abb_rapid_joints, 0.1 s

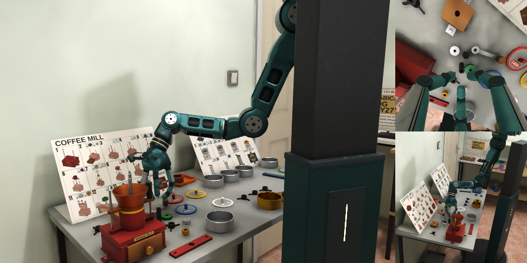R joints -68 15 82 31 -71 129, 196 418 96, 0 -1 -100, 44 -90 1, 27, tips 0 -22 153, 19 11 153, -19 11 152. Torso joints 795. Base. Camera -766 576 481, 94 -29 -18, -30 -95 -2
MoveAbsJ [-67.5,14.9,82.4,30.5,-71.4,128.7], vmax, fine, tool0;
g_MoveTo 27.0;
Set_thumb [0.0,-21.8,152.8];
Set_index [19.2,11.1,152.5];
Set_middle [-18.5,10.7,152.3];
Set_torso [795.1];
Set_base [0.0,0.0,0.0];

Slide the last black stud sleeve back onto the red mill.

MoveAbsJ [-67.3,14.3,81.8,30.5,-69.6,128.4], vmax, fine, tool0;
g_MoveTo 27.1;
Set_index [19.5,11.4,152.2];
Set_middle [-18.4,11.2,152.3];
Set_base [0.1,0.0,0.0];
